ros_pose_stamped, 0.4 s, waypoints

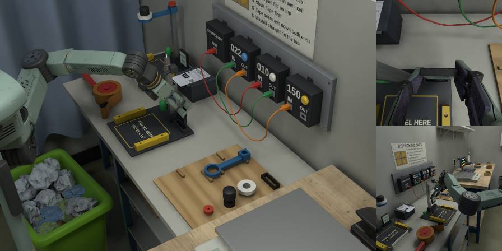R 762 -163 119, 53 -21 -82, -36 -93 0, 55. Camera -363 -1208 1165, 60 54 -60, 64 -77 -6
pose: {position: {x: 0.7621, y: -0.1626, z: 0.1192}, orientation: {x: 0.937, y: -0.176, z: 0.295, w: 0.057}}
gripper: {position: 0.0552}

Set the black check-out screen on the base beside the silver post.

pose: {position: {x: 0.7641, y: -0.1554, z: 0.1071}, orientation: {x: 0.938, y: -0.176, z: 0.294, w: 0.056}}
gripper: {position: 0.0499}
